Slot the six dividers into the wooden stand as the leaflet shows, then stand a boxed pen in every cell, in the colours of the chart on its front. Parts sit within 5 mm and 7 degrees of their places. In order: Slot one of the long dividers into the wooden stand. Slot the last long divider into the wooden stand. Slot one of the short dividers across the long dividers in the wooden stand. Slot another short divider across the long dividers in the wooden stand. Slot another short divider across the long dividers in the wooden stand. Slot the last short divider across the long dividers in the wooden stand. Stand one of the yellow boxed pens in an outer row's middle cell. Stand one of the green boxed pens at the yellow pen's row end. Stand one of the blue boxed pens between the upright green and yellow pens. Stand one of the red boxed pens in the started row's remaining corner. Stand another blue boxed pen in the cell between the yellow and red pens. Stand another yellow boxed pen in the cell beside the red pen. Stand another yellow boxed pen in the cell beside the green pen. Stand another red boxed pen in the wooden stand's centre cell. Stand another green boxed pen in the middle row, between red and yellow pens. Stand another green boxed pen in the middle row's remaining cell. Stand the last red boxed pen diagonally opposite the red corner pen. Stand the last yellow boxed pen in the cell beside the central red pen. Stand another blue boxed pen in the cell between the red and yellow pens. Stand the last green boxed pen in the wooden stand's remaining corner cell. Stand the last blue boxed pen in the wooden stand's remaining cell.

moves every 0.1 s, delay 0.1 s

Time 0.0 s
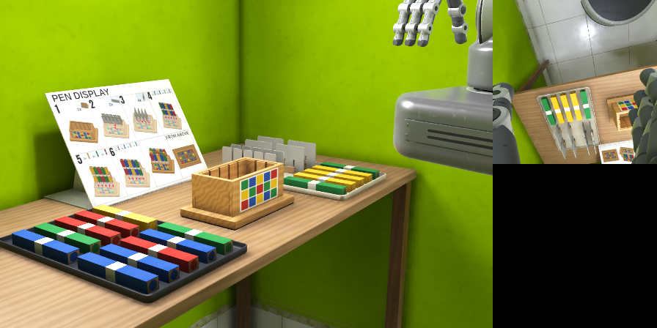C514 R601508570500600500422500438152t500408676i530590678m500590678r470590678e608405477

hold
B500500497
B500500490
B500500479
R501500500 B500500468
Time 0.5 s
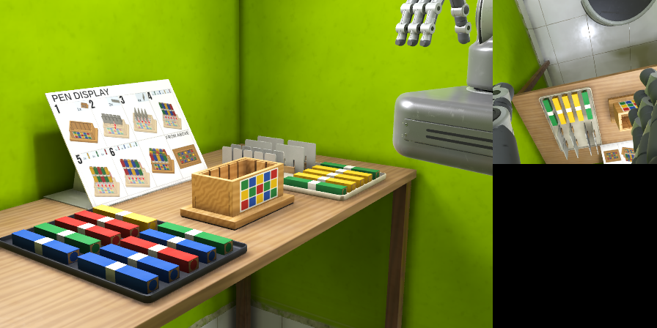C514 R603508570500600500420500440152t500408676i530590678m500590678r470590678e608405477

B500500459
R501500500 B500500450
B500500443
R501500500 B500500436
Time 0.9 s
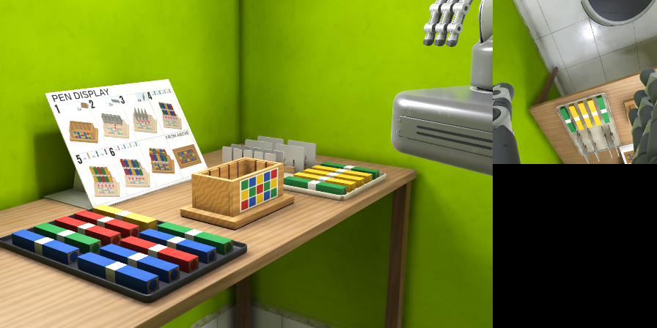C514 R621508569500600500413500451152t500408676i530590678m500590678r470590678e613405477

B500500430
B500500426
B500500424
B500500422
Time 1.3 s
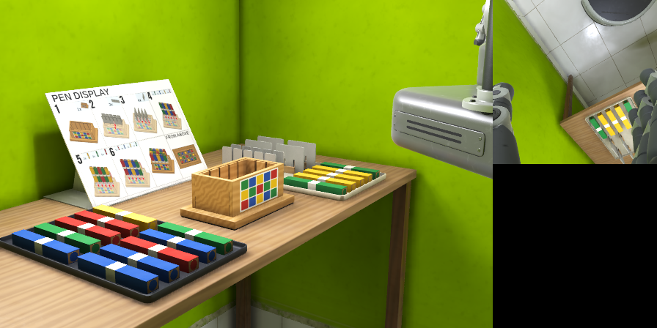C514 R649508562500600500404500471152t500408676i530590678m500590678r470590678e620405474

B500500421
B500500423
B500500426
B500500430
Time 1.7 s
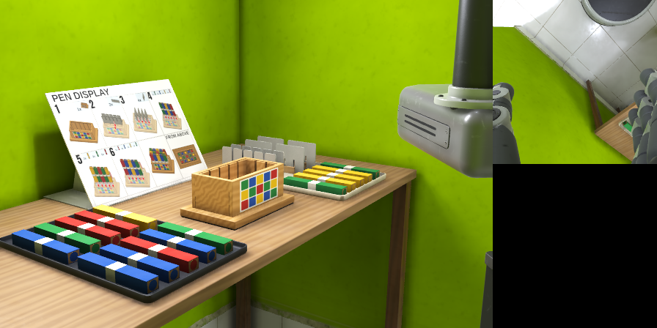C514 R676508548499600500400499495152t500408676i530590678m500590678r470590678e628405469

B500500436
B500500442
B500500450
B500500459
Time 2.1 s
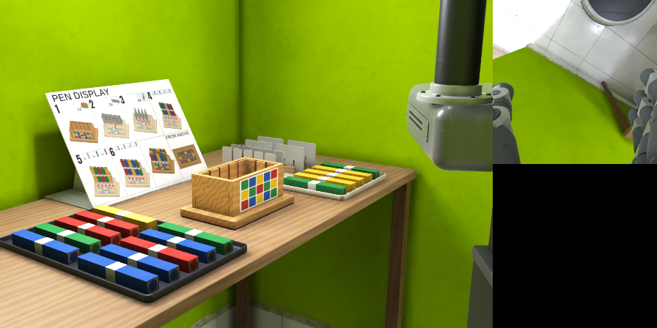C514 R696508532499600500401499514152t500408676i530590678m500590678r470590678e633405464

B500500468
B500500478
R499500501 B500500489
B501500499
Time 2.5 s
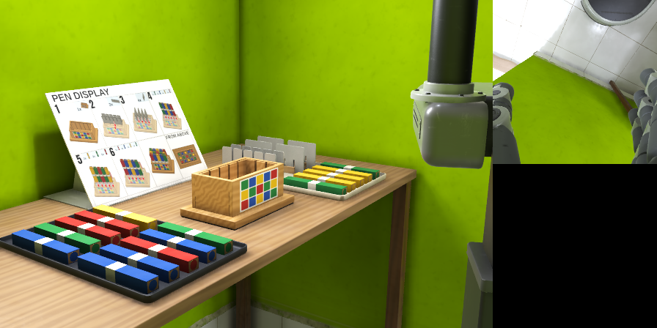C514 R703508524499600500403499523152t500408676i530590678m500590678r470590678e635405461

B506500510
B512500522
R499500502 B518501534
R499500502 B524501544
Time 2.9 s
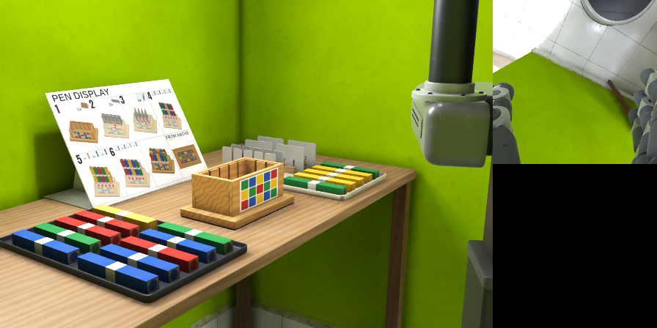C514 R701508529500600500402499520152t500408676i530590678m500590678r470590678e635405464

B530501551
R500500501 B534502559
R499500502 B537502567
R498500501 B540503571
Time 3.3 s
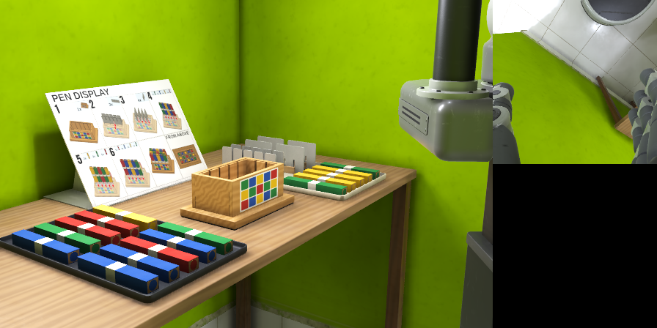C514 R685508561499600500400499501152t500408676i530590678m500590678r470590678e633405481

B542503574
B543503575
B544503576
B543503575
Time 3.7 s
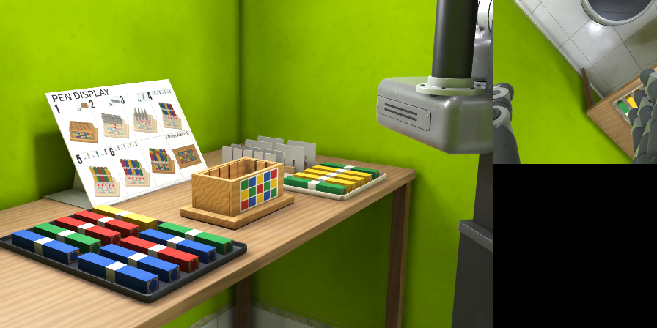C514 R657508595500600500402499478152t500408676i530590678m500590678r470590678e625405505

B541503572
B538503567
B534502559
B530502551
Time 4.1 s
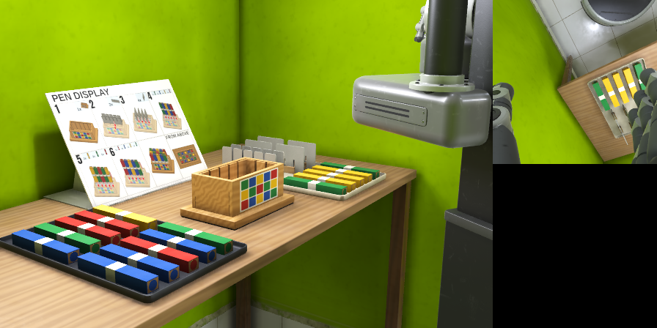C514 R624508620500600500409500458152t500408676i530590678m500590678r470590678e612405526

B525502544
B519501534
R501499499 B513501522
B507501512
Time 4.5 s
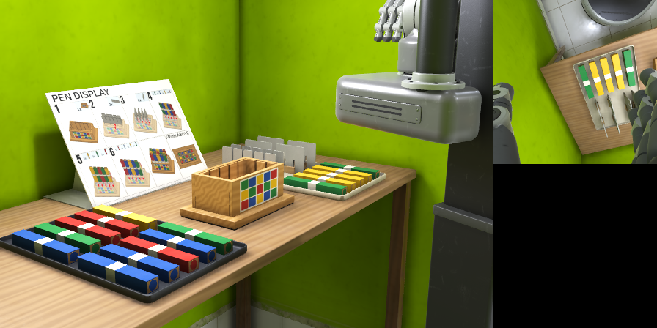C514 R603508631500600500415500447152t500408676i530590678m500590678r470590678e602405538

R502500499
hold
hold
hold
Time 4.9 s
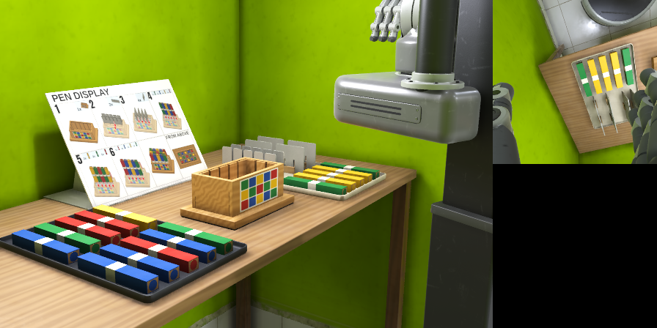C514 R602508632500600500416500446152t500408676i530590678m500590678r470590678e600405539

hold
hold
hold
R483502502500498500500t500508500i500492500m500492500r500492500 B500500500
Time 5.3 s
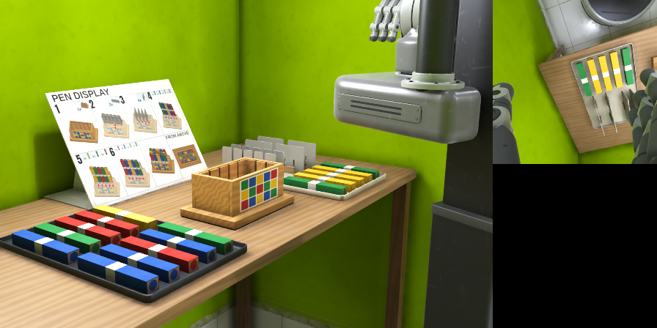C514 R602508632500600500416500446152t500408676i530590678m500590678r470590678e600405539

R466506504500497500500t500512500i500488500m500488500r500488500
R458512505500496500500t500511499i500489499m500489499r500489499
R457518506500496500500t500508499i500490499m500490499r500490499
R459524505500495500500t500507500i500489500m500489500r500489500
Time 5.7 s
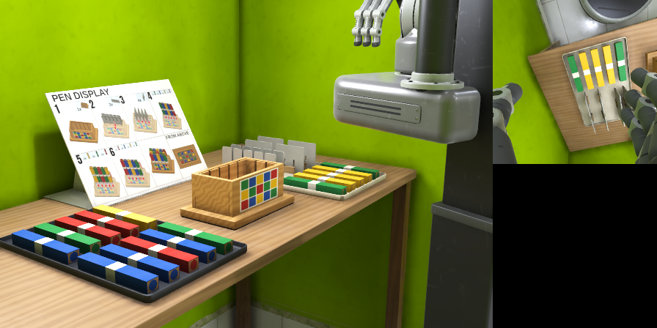C514 R587512634500600500419500442134t500420676i530577678m500577678r470577678e599406542

R460527505500495500500t500507500i500488500m500488500r500488500
R461528504501496500500t500507500i500488500m500488500r500488500
R461528505501496501500t500507499i500488500m500488500r500488500
R461528505501495501500t500508499i500488500m500488500r500488500
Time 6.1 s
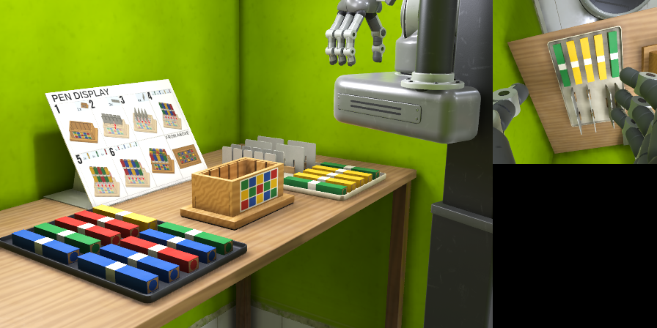C514 R570524636501600499423500437111t500428676i530562678m500562678r470562678e599409552

R461528505501495501500t500509500i500488500m500488500r500488500
R461528505501496500500t500510500i500488500m500488500r500488500
R461527505500496500500t500511500i500488500m500488500r500488500
R461528505500495501500t500511500i500488500m500488500r500488500
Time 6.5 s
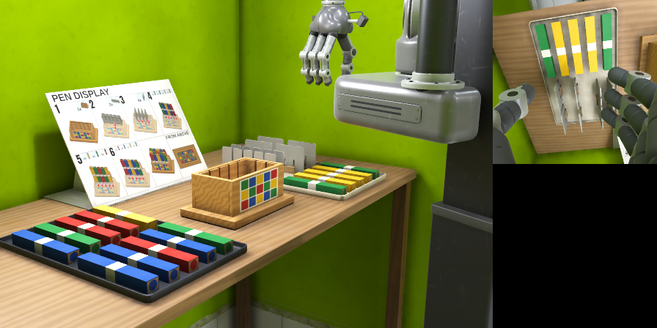C514 R552537638501600500427500432087t500438676i530547678m500547678r470547678e596415565

R461528505501495501500t500511500i500488500m500488500r500488500
R461527504501496500500t500510500i500488500m500488500r500488500
R461527504501496500500t500512500i500488500m500488500r500488500
R461528505501495501500t500512500i500488500m500488500r500488500
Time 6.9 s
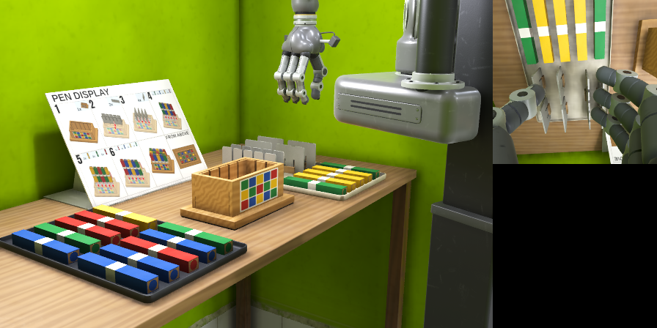C514 R535550640501600499432500427060t500450676i530533678m500533678r470533678e589423577

R461528505501495501500t500512500i500488500m500488500r500488500e481525525
R461528505501496501500t500512500i500490500m500490500r500490500
R461528505501496501500t500512500i500495500m500495500r500495500
R462527505500496500500t500513500i500497500m500497500r500497500
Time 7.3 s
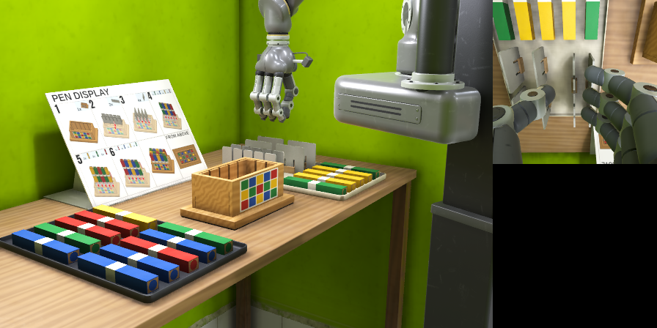C514 R518562642500600500437500422032t500464676i530519678m500519678r470519678e580434589

R464526505501496500500t500513500i500498500m500498500r500498500
R471525504501497501500t500505500i500499500m500499500r500499500
R478521502t500505498i500496499m500496499r500496499
R486515502t500504500i500499500m500499500r500499500
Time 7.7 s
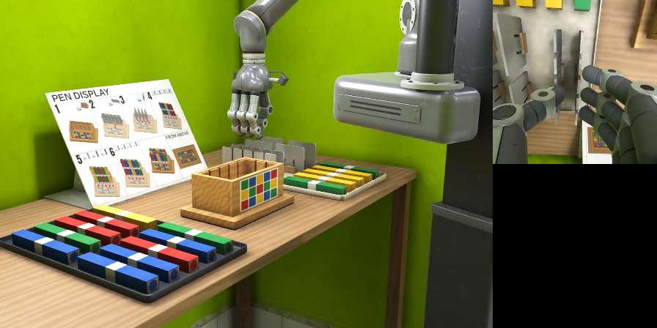C514 R503574644500600499441500419019t500475676i530517678m500517678r470517678e568446596

R491510501t500505498i500498499m500498499r500498499
R496505500t500511496i500495498m500495498r500495498
Rt500501500i500501500m500501500r500501500
Rt500504500i500499500m500499500r500499500
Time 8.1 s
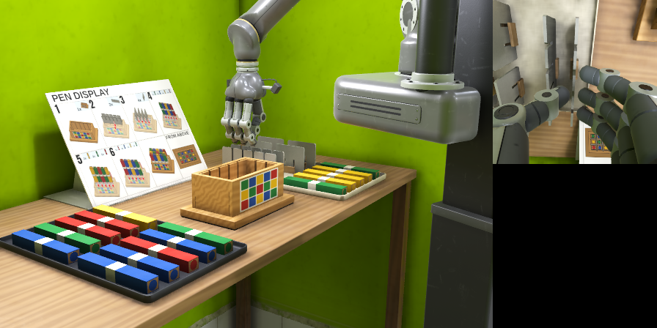C514 R499578644500600500441500419007t500483673i530513677m500513677r470513677e565451598

Rt500497502i500504501m500504501r500504501
R500501500t500498502
R501508499500499500500
R502516498
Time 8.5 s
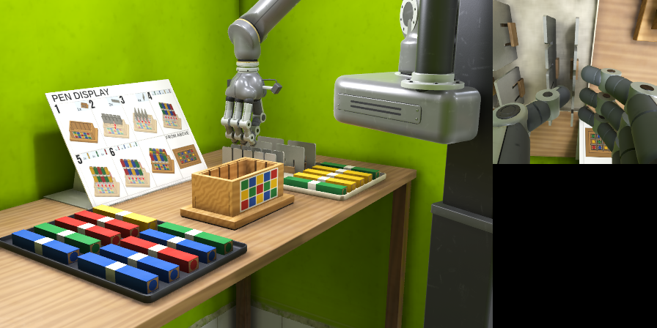C514 R500578644500600500441500419012t500481675i530517678m500517678r470517678e565450598

R502518499
R501516500
R500510500
R500506500
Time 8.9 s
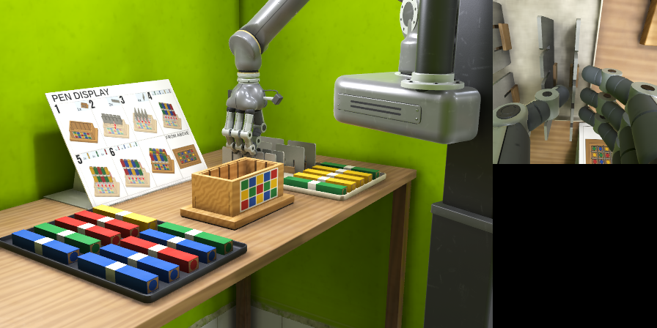C514 R500586644500600500442500419013t500480676i530517678m500517678r470517678e564454599

hold
hold
hold
Rt500506499i500496500m500496500r500496500
Rt500506499
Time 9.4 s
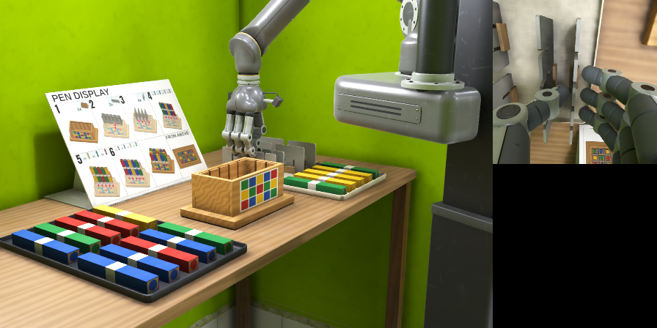C514 R500587644500600500442500419013t500480676i530517678m500517678r470517678e563455600

Rt500505500i500496500m500496500r500496500
Rt500504500i500496500m500496500r500496500
Rt500504500i500496500m500496500r500496500
Rt500504500i500496500m500496500r500496500
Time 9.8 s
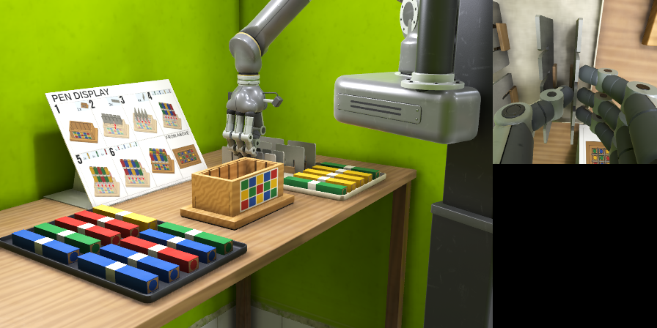C514 R500587644500600500442500419002t500487676i530512678m500512678r470512678e563455600

Rt500501500i500499500m500501500r500501500
Rt500505498i500498499m500498499r500499499
Rt500509496i500496498m500496498r500496498
Rt500512494i500494497m500493497r500493497
R500492500500501499500
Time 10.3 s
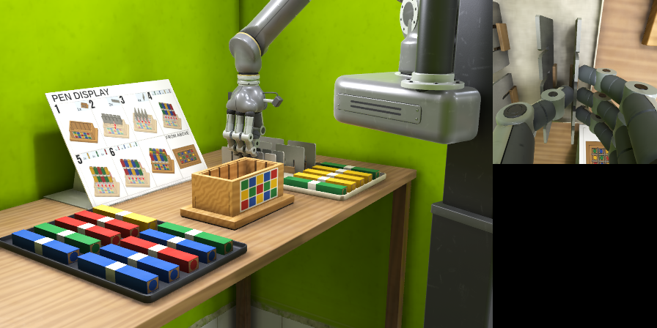C514 R500587644500600500442500419000t500488676i530511678m500511678r470512678e563455600

R500476500500503499500i500494498
R499467499501508498500t500511495
R500468499501513496500
R498475496500516495500
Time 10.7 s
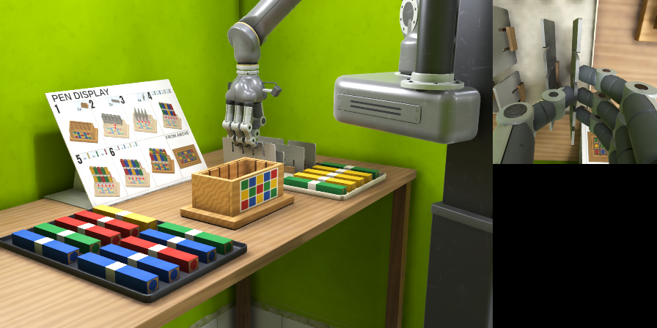C514 R500580644501600500439501421000t500489675i530511678m500511678r470511677e563450597

R496479492500518495500
R496484486501518494500
R494487481501517494500
R492490477500517495500e487492490
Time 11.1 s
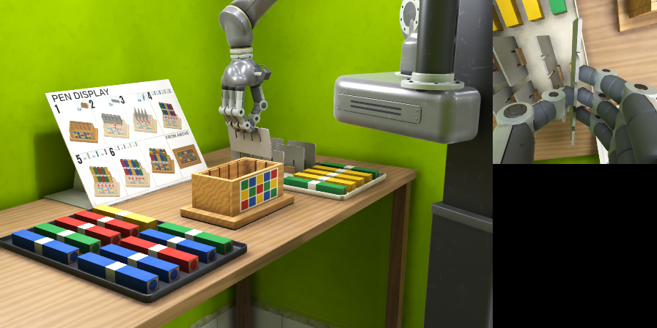C514 R499568640509600500419508442000t500489675i530511678m500511678r470511677e558443591

R492491476500518495500e488493490
R493492475501517495500e486494489
R493492475501517494500
R493492475500517494500
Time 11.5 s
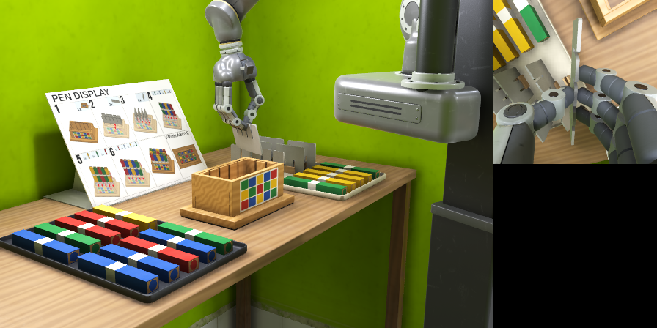C514 R496565631515599498408514462000t500489675i530511678m500511678r470511677e552440586

R492492476500517495500
R492492476501518495500
R493492475501518495500
R493493475500517495500
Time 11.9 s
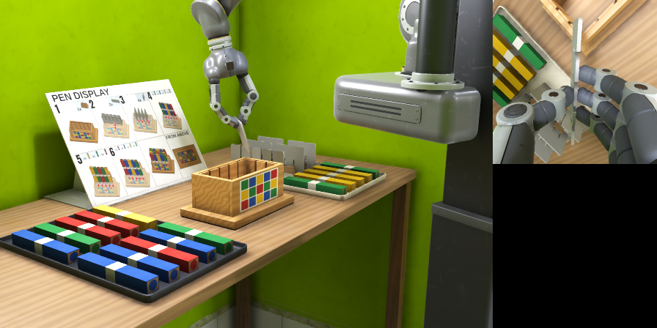C514 R493561619523597494403523492000t500489675i530511678m500511678r470511677e547437581

R493494475500517495500
R492495475500517495500
R492496475500517495500
R492497475501517495500
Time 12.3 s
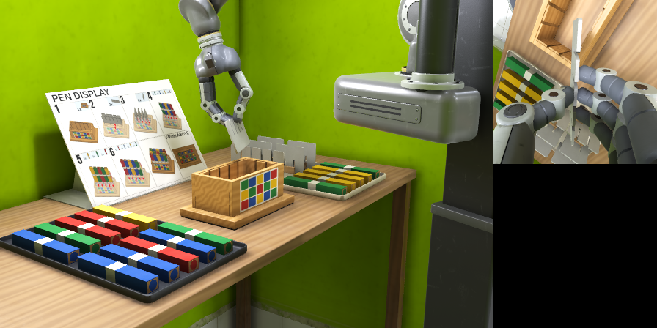C514 R490558607528595488406530518000t500489675i530511678m500511678r470511677e542436576

R493498475501518495500
R494499475500517495500
R493501476500516495500
R493505478500514496500
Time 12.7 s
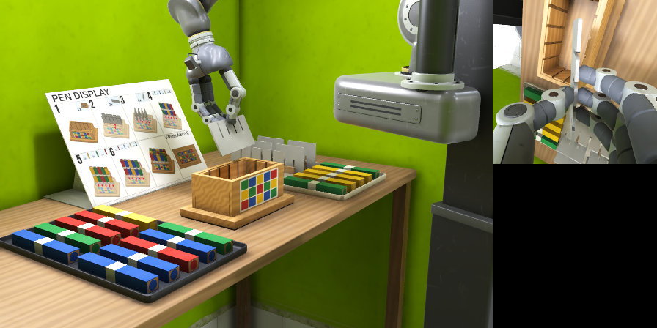C514 R486557596531593481417536542000t500489675i530511678m500511678r470511677e538436573

R494509480500509497500
R496511484500504499500
R497510488
R499507494
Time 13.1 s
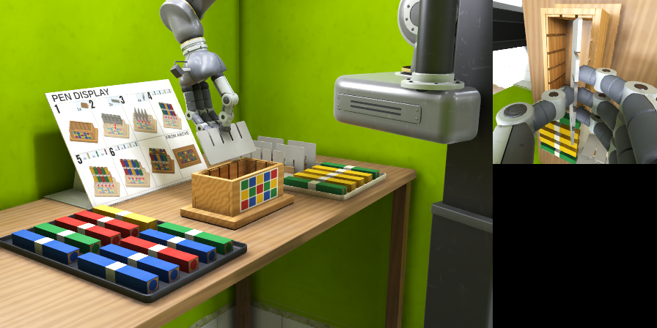C514 R484561587532592477426540554000t500489675i530511678m500511678r470511677e534437571

R500503497
R500501499
hold
Ri500493497
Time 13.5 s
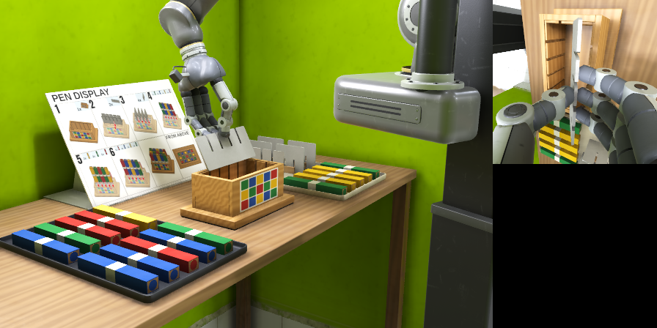C514 R484563585532592477426540554000t500489675i530511678m500511678r470511677e533438571

hold
hold
R501505499
R502510498500501500500
